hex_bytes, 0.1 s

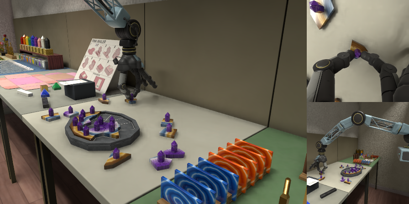R -97 276 1055, 3 100 4, 67 -5 74, 13, tips 0 -19 176, 30 124 157, 0 17 178, -30 125 157. Base. Camera 1171, 0 29 96, 100 -1 0

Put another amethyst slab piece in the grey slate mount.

7D17B87708017FB856FFF8008427E88007F280E8007A67CE8007D981B800800800
